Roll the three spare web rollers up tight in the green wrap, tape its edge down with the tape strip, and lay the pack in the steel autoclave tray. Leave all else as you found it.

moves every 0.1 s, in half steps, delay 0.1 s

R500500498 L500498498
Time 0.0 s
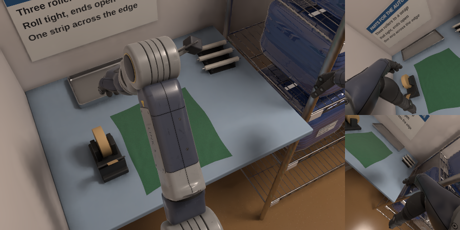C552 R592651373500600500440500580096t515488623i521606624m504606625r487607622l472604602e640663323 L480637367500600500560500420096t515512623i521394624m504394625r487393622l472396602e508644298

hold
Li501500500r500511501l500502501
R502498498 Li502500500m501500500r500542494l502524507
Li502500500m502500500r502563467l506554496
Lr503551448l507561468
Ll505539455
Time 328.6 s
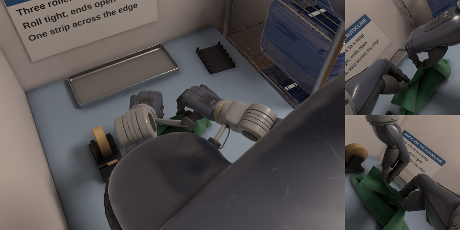C552 R505679395461585536437447557000t516539625i523549625m508548626r490543556l478542551e608664323 L487677388500597524495524403000t515458625i527451625m504452626r490457556l478458551e503666284

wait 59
L497494492502498500500
R499500496 L491490485506496499500
R499500494 L489490484506496499500
R499498494 L489490484506496501500
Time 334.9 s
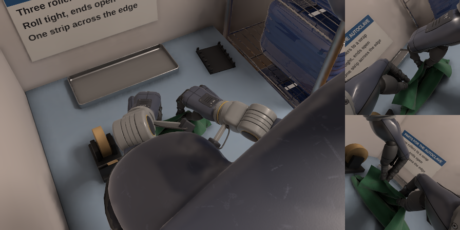C552 R504679394460585535437447557000t516539625i523549625m508548626r490543556l478542551e608665323 L486676386500596527497527404000t515458625i527451625m504452626r490457556l478458551e504666281

R501500496 L489488484506494501500
R501500496 L489490486506494499500
L490494490
hold
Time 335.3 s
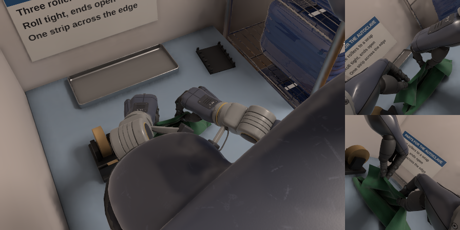C552 R504679393460585535437447557000t516539625i523549625m508548626r490543556l478542551e608664323 L484674384500595530500530405000t516457625i527449626m504453626r490457556l478458551e505666278

L495498497500500502500
L498498498
Rm497488493
hold
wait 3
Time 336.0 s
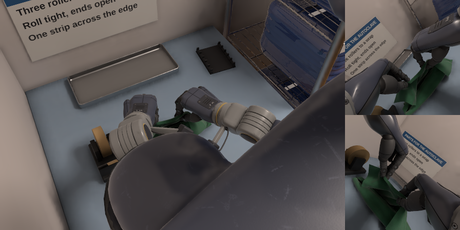C552 R503679393460585535437447557000t516539625i523549625m507548626r490543556l478542551e608665323 L484674384500595531500531405000t516456625i527449626m504453626r490457556l478458551e505666277

hold
hold
hold
hold
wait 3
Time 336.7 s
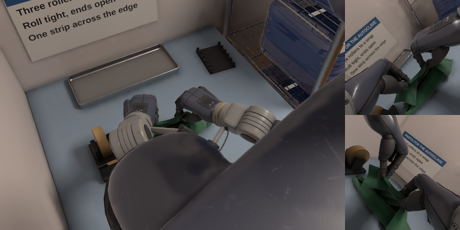C552 R503679393460585535437447557000t516540625i523549625m507547626r490543556l478542551e608665323 L484674384500595531500531405000t516456625i527449626m504453626r490457556l478458551e505666277

hold
hold
hold
L504500501
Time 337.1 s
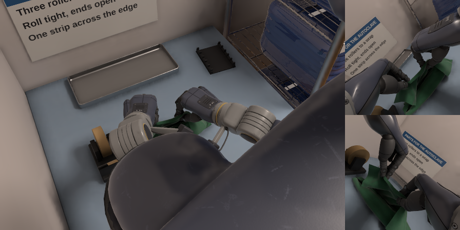C552 R503679393460585535437447557000t517539625i523549625m507546625r490543556l478542551e608665323 L484674384500595531500531405000t516456625i527449626m504453626r490457556l478458551e505666277

L511502504
hold
L502500500
hold
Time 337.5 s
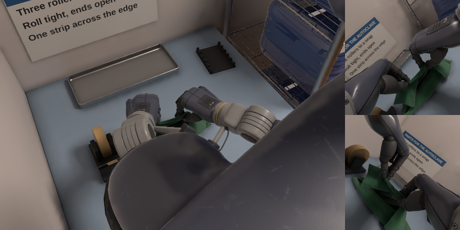C552 R504679393461585535437447557000t517539625i523549625m507546625r490543556l478542551e608664323 L486674384499595531500531405000t516456625i527449626m504453626r490457556l478458551e505666277

hold
hold
hold
hold
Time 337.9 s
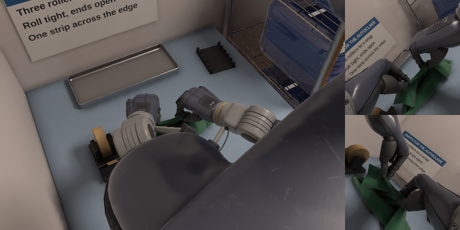C552 R504679393461585535437447557000t517539625i523549625m507546625r490543556l478542551e608664323 L485674385499595531500531405000t516456625i527449626m504453626r490457556l478458551e505666277

hold
hold
R497494492 L496496490502500500500
R491490485 L491492483504500499500
